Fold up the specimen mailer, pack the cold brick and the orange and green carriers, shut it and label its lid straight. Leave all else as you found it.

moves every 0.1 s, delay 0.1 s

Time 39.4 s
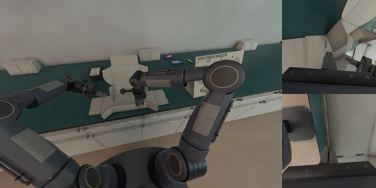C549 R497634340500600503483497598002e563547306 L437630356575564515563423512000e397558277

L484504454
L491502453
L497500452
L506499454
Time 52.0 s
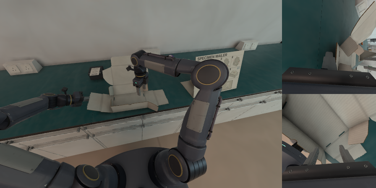C549 R502619360506600493552503585060e557549311 L415634356561558554563423511000e392556261

R506498517498519498500
R506498517499519498500
R506497516499518498500
R506497516498518498500
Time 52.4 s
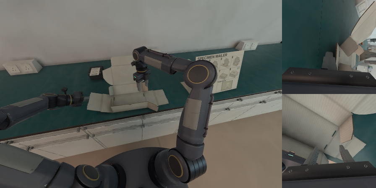C549 R504618367507599489574503567060e553552315 L415634356561558554563423511000e392555261

R506497517498519498500
R505498517498519498500
R506497517499518498500
R506497516499518498500
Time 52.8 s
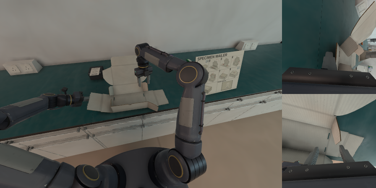C549 R507617375506598483590502543060e549556320 L415634356561558554563423511000e392555261

R506497516498519498500
R505498515498517498500
R503499509499510499500
hold
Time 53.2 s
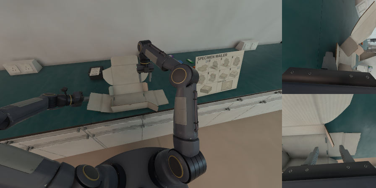C549 R509616382504598480598500519060e545562325 L415634356561558554563423511000e392555261

hold
R501499499
hold
R502506498500500500500
R502518495499501500500
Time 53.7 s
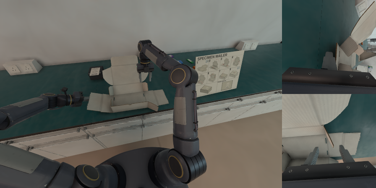C549 R509616382504598479598500518060e544562326 L415634356561558554563423511000e392555261

R503526494498501500500
R504527493498500499500
R501521494498500499460
R496510496499500500460e501506505
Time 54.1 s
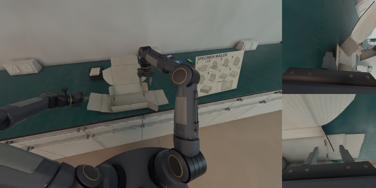C549 R510626380504597477599500517060e547563326 L415634356561558554563423511000e392555261

R493502497500500501460
R494499498500500500460
R495499498500500500467
hold
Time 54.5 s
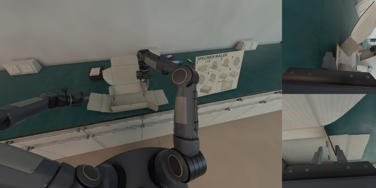C549 R507629379504597476599500517029e546564327 L415634356561558554563423511000e392556261

R500499499
R500499499500500500489
hold
R501500499501500500500 L502497499
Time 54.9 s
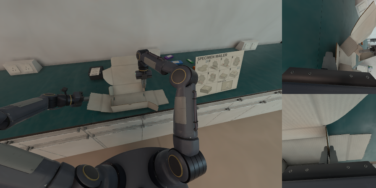C549 R506629379504597476599500517003e546564327 L415635356561558554563423511000e392555261

R501501495508500502500 L508483500
R502502492515500503500 L514469501
R503503489518500503500 L521464502
R503503490518500503500 L524466503
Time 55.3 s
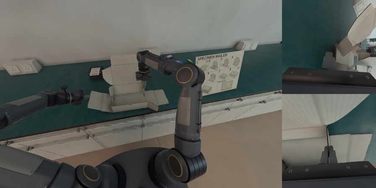C549 R506629378502599487599500517002e550558322 L418628356561558554563423511000e395552259

R503504491517499503500 L527471504
R502503491516499503500 L530474505
R501502494510500502500 L534478506
R501501497505500500500 L536482506
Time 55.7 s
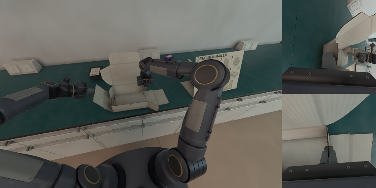C549 R507631374497599514599500517002e558548309 L429615358561558553563423511000e401547257

R501503497508499500500 L538487506
R502505494515499501500 L537491505
R503507492517500502500 L523495502
R502507492517500503500
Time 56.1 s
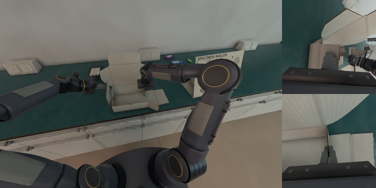C549 R508632372495595529599500517002e560544303 L445609361561558553563423511000e405544258

R501507493516500503500
R500506493514499502500
R500503495508499501500
hold
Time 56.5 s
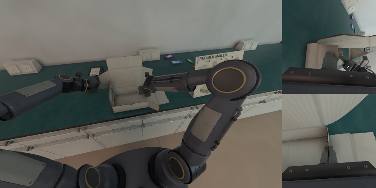C549 R508635370491585552599500517002e559540295 L447609361561558553563423511000e406544258

hold
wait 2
R501500499
R502500499
hold
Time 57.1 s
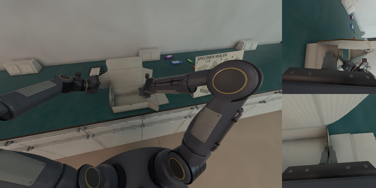C549 R508636369491584553598500518002e559540295 L447609362561558554563423511000e406544258

hold
hold
L506504499499500508525
L509508498497499515540
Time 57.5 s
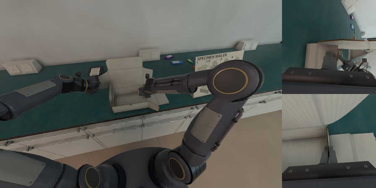C549 R508636369491584554598500518002e560540294 L447609362560559554564424512000e406544258

L509508499497499518540
L506507500497500518540
L505507500497500518540
L504508500497500519540
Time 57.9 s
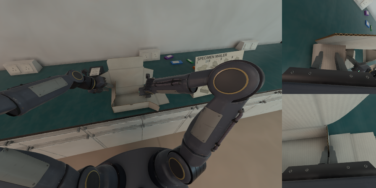C549 R509636369490584553599501517002e560540294 L450613361542576550582445515042e412541259

L502508500497500519536
L500508499496500519532
L499508499496500519500
L500507499497500520500
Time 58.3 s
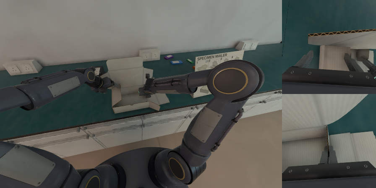C549 R508636369491584554599500517002e559540294 L450617362519587546594470517095e419539263

L500508499497500520500
L500510499496500519490
L500515499497500512500
L501519499499500505471e504504512
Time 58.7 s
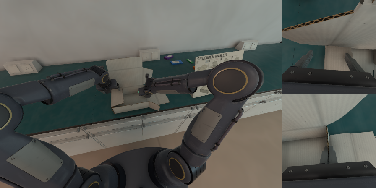C549 R508636369491584553598500517002e559540294 L450621362495591542598498518095e427539268

L500521499
L499521499500500500467
L495521497
R503500501 L493519497499500501488
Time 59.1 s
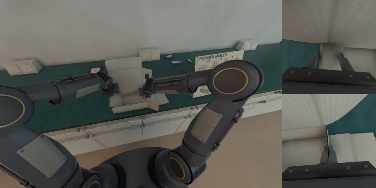C549 R507636369489584553598500519002e559540294 L451629362493590542598499518054e428540272

L496516498
L499514498500500501487
L500511498
L500507499500500500480
